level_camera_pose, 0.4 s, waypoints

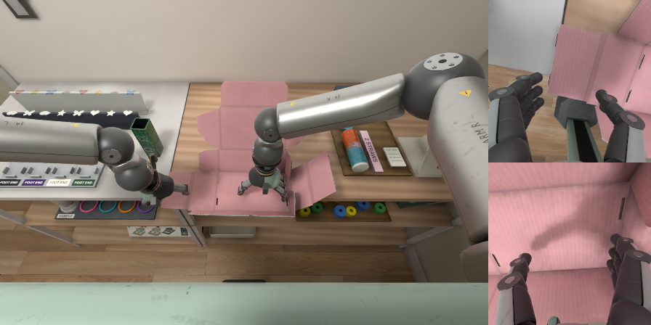R 62 665 327, 1 100 0, 100 -1 -1, 126, tips 0 -73 145, 23 71 147, 0 71 147, -23 70 147. L -237 643 308, 1 97 25, 99 -4 13, 85, tips 0 52 145, 23 -50 147, 0 -51 147, -23 -50 147. Base. Head 0 56. Camera 1563, 0 83 56, 100 0 0
R515666332501600500600499499126t500500500i500500500m500500500r500500500 L441661327501597525599496513085t500500500i500500500m500500500r500500500 B500500500 E500500

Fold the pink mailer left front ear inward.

R516674332500600500600500499126 L440661327501597526599496512086t500501500i500499500r500499500
